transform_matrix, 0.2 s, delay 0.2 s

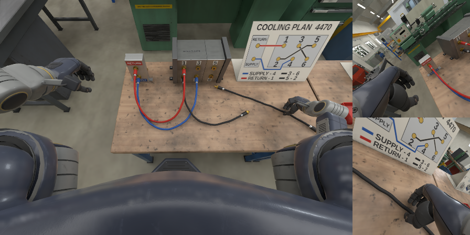R 419 -597 880, 0 0 -100, 90 -43 0, 26, tips 15 26 124, 21 67 126, 4 68 125, -13 68 121, -28 70 110. L 383 299 1154, 20 0 -98, -98 -1 -20, 26, tips 15 -26 124, 21 -67 125, 4 -67 125, -13 -68 121, -27 -70 109. Base. Head 0 66. Camera 91 -1 1521, 41 0 -91, 0 -100 0
right matrix: 0.432 0.902 -0.004 0.419 0.902 -0.432 0.002 -0.597 0.001 -0.004 -1.000 0.880; gripper: 0.026; thumb: 0.015 0.026 0.124; index: 0.021 0.067 0.126; middle: 0.004 0.068 0.125; ring: -0.013 0.068 0.121; little: -0.028 0.070 0.110
left matrix: 0.007 -0.979 0.202 0.383 -1.000 -0.008 -0.002 0.299 0.003 -0.202 -0.979 1.154; gripper: 0.026; thumb: 0.015 -0.026 0.124; index: 0.021 -0.067 0.125; middle: 0.004 -0.067 0.125; ring: -0.013 -0.068 0.121; little: -0.027 -0.070 0.109
base: 0.000 0.000 0.000
head: 0.000 1.150

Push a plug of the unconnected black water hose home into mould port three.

right matrix: 0.432 0.902 -0.003 0.429 0.902 -0.432 0.002 -0.572 0.000 -0.003 -1.000 0.916; thumb: 0.015 0.027 0.124; index: 0.021 0.068 0.125; ring: -0.012 0.068 0.121; little: -0.028 0.070 0.109
left matrix: 0.007 -0.979 0.202 0.383 -1.000 -0.008 -0.003 0.299 0.005 -0.202 -0.979 1.154; ring: -0.012 -0.068 0.121
head: 0.001 1.149
